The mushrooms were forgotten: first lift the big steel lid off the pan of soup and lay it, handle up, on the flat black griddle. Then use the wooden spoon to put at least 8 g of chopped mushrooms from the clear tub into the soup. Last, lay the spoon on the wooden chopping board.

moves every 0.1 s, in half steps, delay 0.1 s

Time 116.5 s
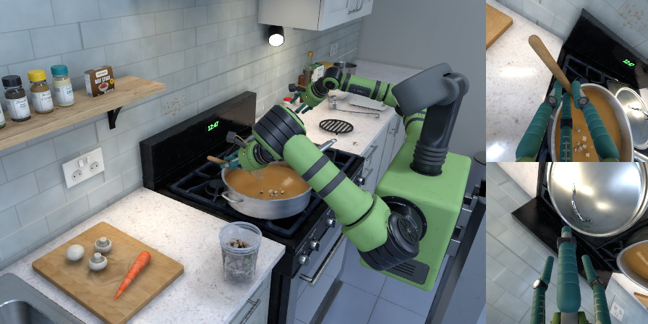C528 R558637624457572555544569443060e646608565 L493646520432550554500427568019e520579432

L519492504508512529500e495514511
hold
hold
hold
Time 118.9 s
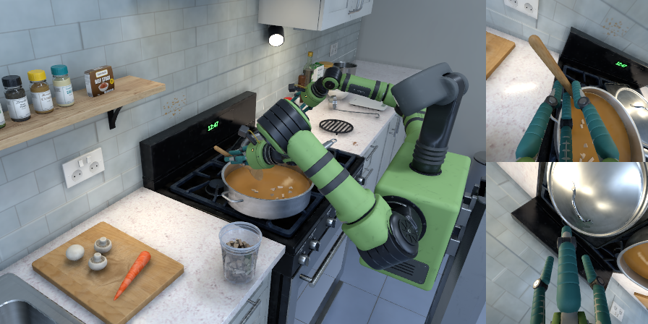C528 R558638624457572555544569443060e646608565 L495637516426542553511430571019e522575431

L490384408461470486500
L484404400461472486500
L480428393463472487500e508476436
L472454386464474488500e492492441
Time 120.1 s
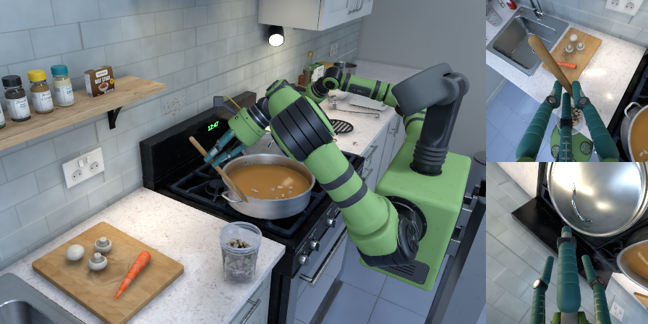C528 R558637624457572555544569443060e646608565 L483613463429569487466482592019e526564402

L463510399467476494500
L486530430470482505500
L513548466475490521500
L530564495480496525500
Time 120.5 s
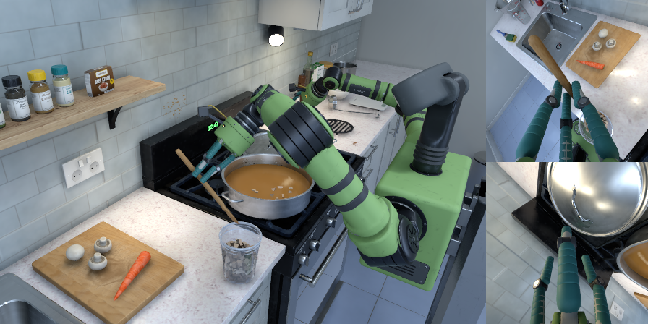C528 R558637624457572555544569443060e646608565 L478615448433566467455499589019e525565398

L531570510486498520500
L523574511495498509500
L514576508500500500500e485516533
L509570503504500496500
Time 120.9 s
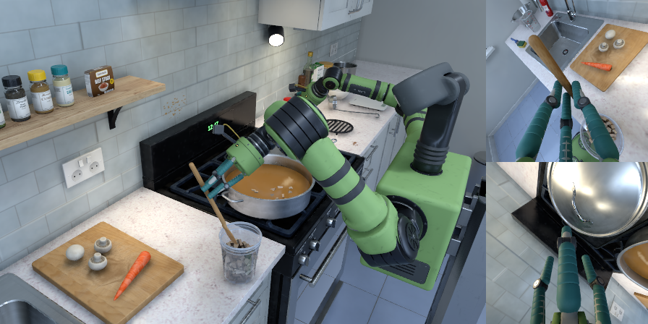C528 R559638624457572555544569443060e646608565 L483626449427556461453500588019e524566406

L506562503
L507552504503500494500
L507546504503500494500
L507544504503500494500
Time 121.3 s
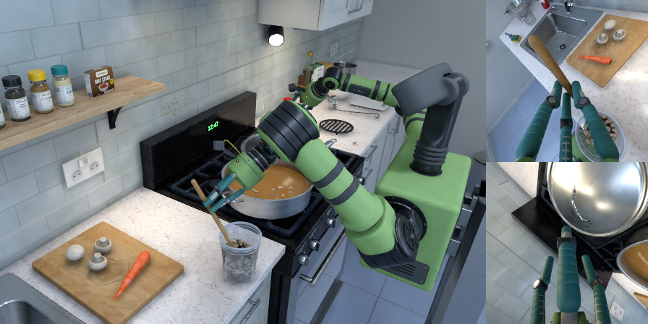C528 R558637624457572555544569443060e646608565 L484636449428558462453500589019e521569409

L506544503504500493500
L501544499505500489500
L497544497507500484500e473528482
L486540492512500478500e462540456
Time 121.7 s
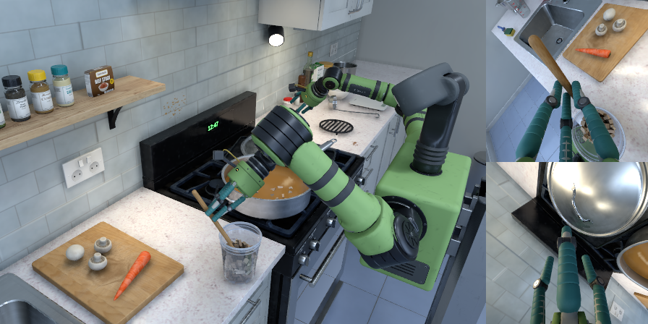C528 R558637624457572555544569443060e646608565 L485643449431562464453500588019e519572411

L477536489515500473500e454552435
L471528487517500467500e455558422
L471522484517500467500
L471514484517500470500
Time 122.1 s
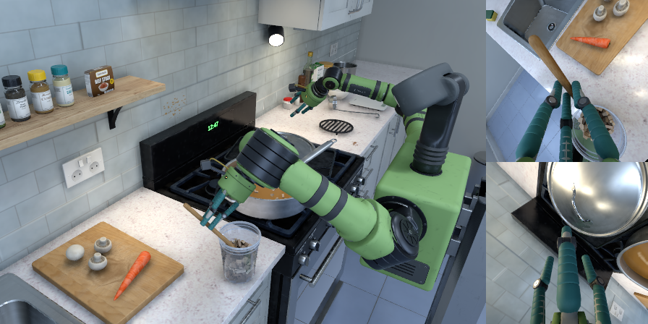C528 R558637624457572555544569443060e646608565 L481649448441575469453500588019e512579402

L473508485517500470500
L474502487516500471500
L474502487516500471500
L470506485517500470500
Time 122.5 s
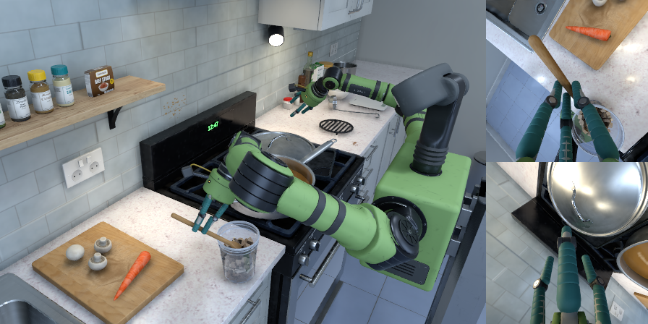C528 R558637624457572555544569443060e646608565 L477650445455586476453500588019e509585392

L465512481519500465500
L463516481520500464500
L464520480520500461500
L465524481521500460500
